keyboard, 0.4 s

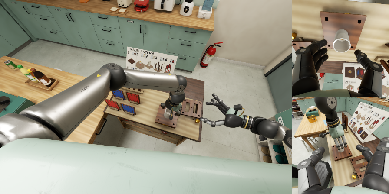R 313 546 248, -78 37 50, 53 -2 85, 85, tips 0 -52 145, 23 100 131, 0 50 147, -23 100 131. L 165 707 337, 6 98 16, -95 1 31, 73, tips 0 48 145, 23 -42 147, 0 -43 146, -23 -41 147. Base. Head 6 58. Camera 851, 0 85 52, 100 0 0

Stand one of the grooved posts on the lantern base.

L> r15 x3 thumb 0 -3 0
